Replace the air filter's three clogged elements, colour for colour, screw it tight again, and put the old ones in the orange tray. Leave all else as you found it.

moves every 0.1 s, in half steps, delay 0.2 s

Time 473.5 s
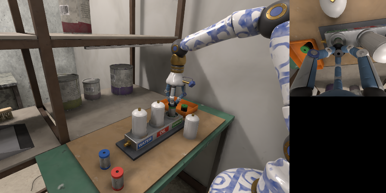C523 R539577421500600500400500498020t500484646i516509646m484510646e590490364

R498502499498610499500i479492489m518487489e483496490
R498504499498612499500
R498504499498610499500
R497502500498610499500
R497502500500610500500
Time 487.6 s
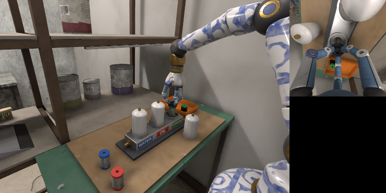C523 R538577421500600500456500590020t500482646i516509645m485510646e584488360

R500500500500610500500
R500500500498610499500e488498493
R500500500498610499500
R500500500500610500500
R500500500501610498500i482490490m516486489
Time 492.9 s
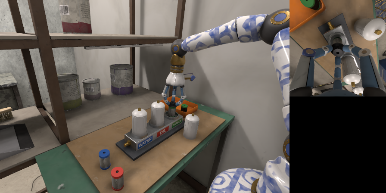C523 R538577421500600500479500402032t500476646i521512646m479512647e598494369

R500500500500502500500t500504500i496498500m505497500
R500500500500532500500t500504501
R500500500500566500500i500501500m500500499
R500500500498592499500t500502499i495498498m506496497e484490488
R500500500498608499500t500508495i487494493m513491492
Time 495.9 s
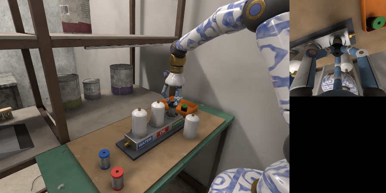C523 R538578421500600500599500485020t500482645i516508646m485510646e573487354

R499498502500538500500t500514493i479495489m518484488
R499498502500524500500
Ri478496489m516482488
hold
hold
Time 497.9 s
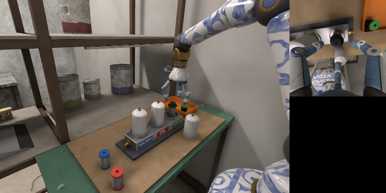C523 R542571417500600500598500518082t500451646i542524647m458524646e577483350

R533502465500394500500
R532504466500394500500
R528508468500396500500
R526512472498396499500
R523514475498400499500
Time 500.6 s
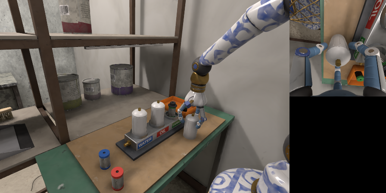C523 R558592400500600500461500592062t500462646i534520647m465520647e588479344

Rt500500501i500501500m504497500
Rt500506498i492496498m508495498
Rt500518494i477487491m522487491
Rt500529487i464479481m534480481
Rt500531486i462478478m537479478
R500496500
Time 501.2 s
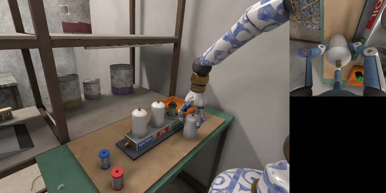C523 R558592400500600500461500592055t500466646i532518646m470518647e588479344

R500488500500498500500i463477479
R499476502500492500500
R498466503500470500500
R496462505500442500500
R493456510500416500500
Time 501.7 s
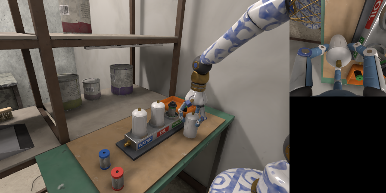C523 R558589400500600500459500591053t500467646i531519646m470517646e588478342

R488448513500398500500
R484446515500390500500
R481446519500388500500
R482446521500386500500
R479448522500386500500i464476479
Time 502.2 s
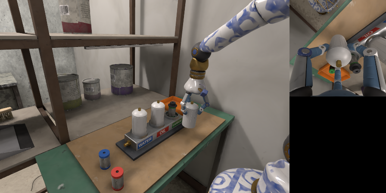C523 R555577402500600500407500536052t500467646i531519646m470517646e590477339

R479450522500388500500
R479450522502388501500
R479452525502388501500
R477456525500388500500e509514532
R474466528500386500500e509518542
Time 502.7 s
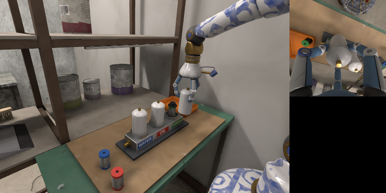C523 R550564408500600500417500444052t500467646i531518646m471517646e591478342

R472478529502386501500
R470488530502392501500
R472496529502402501500
R477500525500428500500
R480500520500458500500
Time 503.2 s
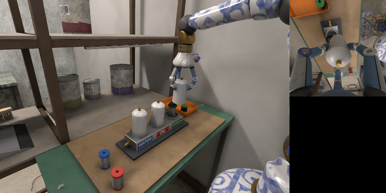C523 R543555416500600500517500401052t500467646i531518646m471517646e593483353

R485500514502480501500
R490502510
R495500506
hold
hold
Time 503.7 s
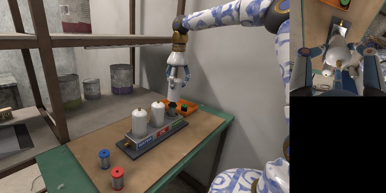C523 R538555421500600500553500415052t500467646i531518646m471517646e591487360

R501498498
hold
hold
R501510498
R501522498
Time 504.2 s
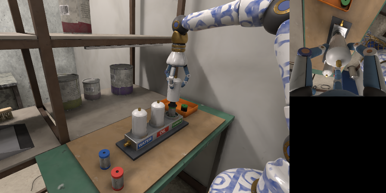C523 R538555421500600500553500415052t500467646i531518646m471517646e591487360

R501536498
R500548500
R500554500
R500554500
R501542498
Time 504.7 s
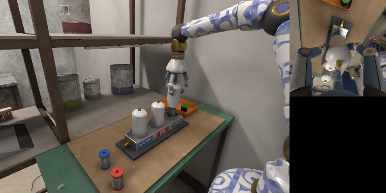C523 R538564421500600500553500415052t500467646i531518646m471517646e592488361

R500526500
R500512500500500500500
hold
Ri464476478
hold
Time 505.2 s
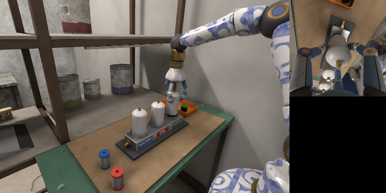C523 R538573421500600500553500415052t500467646i531518646m471517646e592490364

hold
R503502500
R503506500
R500510500
R500514500
R500516500
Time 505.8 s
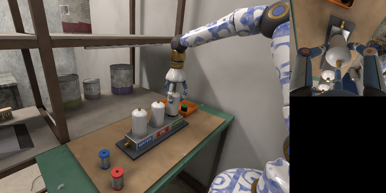C523 R538573421500600500553500415052t500467646i531518646m471517646e592490364

R500514500
R498508499
R498504499500502500500
R502500501500516500500
R502500501499536502500
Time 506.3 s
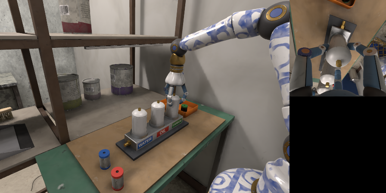C523 R538577421500600500553500415052t500467646i531518646m471517646e592491365

R502500501499560502500
R502502501500580500500
R502502501498596499500
R500502500497608500500
R502502501499612502500
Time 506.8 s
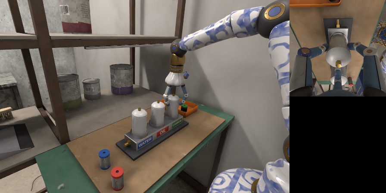C523 R538577421500600500514500401052t500467646i531518646m471517646e589490363

R502502501500612500500
R502502501498612499500
R502502501500612500500
R502502501500614500500
R500502500499614502500e489498492
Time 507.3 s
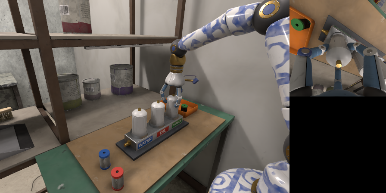C523 R538577421500600500422500437052t500467646i532517646m471518646e583488360

R500502500500614500500
R501502498500612500500i463477479m534479480
R501502498500612500500
R501502498500612500500
R500502500500612500500
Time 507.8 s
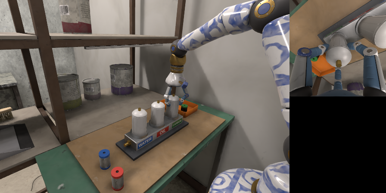C523 R539577421500600500404500527052t500467646i532517646m472518646e579487357

R500502500500612500500
R500502500500612500500
R498502499500614500500
R498502499500612500500
R498502499500612500500
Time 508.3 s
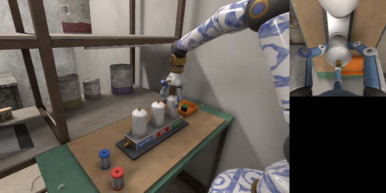C523 R539578420500600500486500599052t500467646i532517646m472517646e574486354

R499502502498614499500i462478478m533478480
R499502502498614499500
R499502502500612497500
R499502502501612498500e486502495
R499502502500614500500
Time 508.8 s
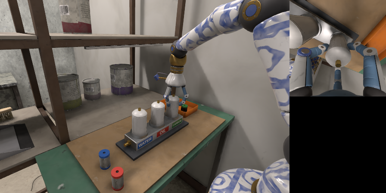C523 R538578420500600500579500561052t500467646i531517646m471517646e569487351

R499502502500612500500
R499502502498612499500
R499502502498612499500
R500500503500598500500
R500500503500584500500
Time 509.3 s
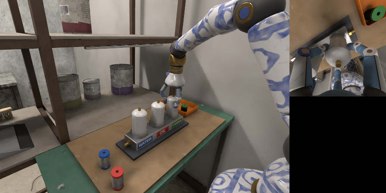C523 R538578420500600500592500461052t500467646i531518646m471517646e565487349

R500500503500564500500
R500500503500546500500
R502500501500530500500
R502500501500518500500
R502500501500510500500t501530486i461481479m531474480
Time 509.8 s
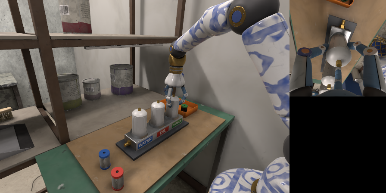C523 R537578421500600500546500411053t500467646i533516646m473519646e561488348

hold
Rt501530486i460483479m530472480
hold
Rt501530486i459484479m529471480e490504500
R502500501497508500500e478508496
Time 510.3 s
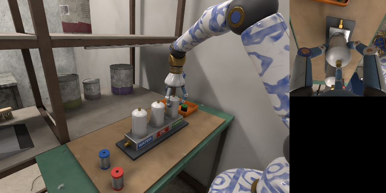C523 R538578421500600501538500408053t500467646i533514646m473520646e560488347

R502500501500514500500e472510492
R502500501500512500500t501530486i459485479m529470480
Rt501530486i458487478m528468479
hold
hold
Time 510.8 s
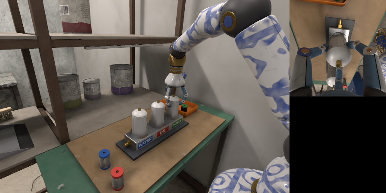C523 R538578421500600500534500406052t500467646i533513646m474521646e556490346

R502500501500502500500t501516495i478491493m517482492
R502500501500498500500t500501500i500500501m501500500
Rt500499500i501500500m499500500
R499498502t500499500i501501500m499501500
R500498500t500498500i501501500m499500500
R500494500t500498500i502501500m499500500
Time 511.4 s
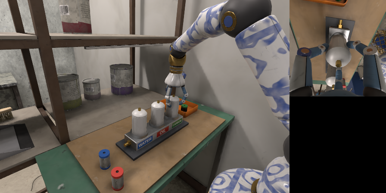C523 R538578421500600500536500407056t500466646i535514646m472522646e556490346

R500482500t500490500i506506500m491502500
R500468500t500486500i509509500m484504500
R500448500500494500500i507508500m486503500
R498434499500488500500i504506500m492501500
R488438489500484500500
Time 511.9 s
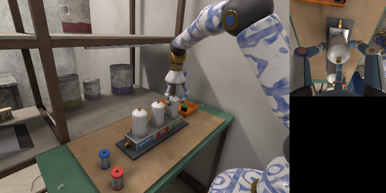C523 R538574421500600500535500406071t500457646i540519646m464524646e557489345

R476454475500480500500
R456474455498478499500
R439488441498478499500
R434498434500482500500
R441504439500486500500
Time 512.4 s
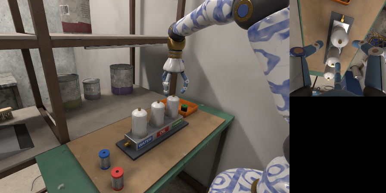C523 R534561417500600500547500412084t500450646i543525646m456525646e560485340

R456508455499492502500
R471510472499496502500
R487506488
R496502495
hold
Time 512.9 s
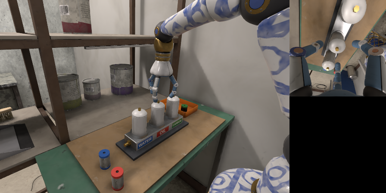C523 R519562402500600500559500419084t500450646i543525646m456525646e559483333

hold
hold
R500508500t500505500i495498500m504497500
R500522500
R500538500t500505500m504497500
R499548502t500505500i496497500m504498500
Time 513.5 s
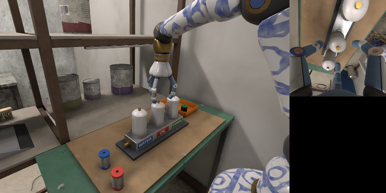C523 R518563402500600500559500419083t500451646i543524646m457525646e559483333

R500550500t500505500i496497500m504498500
R500544500500500500500i496497500m504498500
R500534500t500504500i496498500m504498500
R500522500t500504500i496498500m504498500
Rt500504500i496498500m504498500
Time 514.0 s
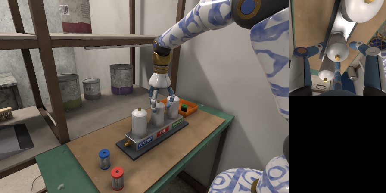C523 R518575402500600500559500419068t500459646i536521646m463521647e556486335

Rt500504500i496498500m504498500
Rt500504500i496498500m504498500
Rt500499500i496498500m504497500
Rt500499500i501500500m504497500
Rt500507499i492495498m508495498
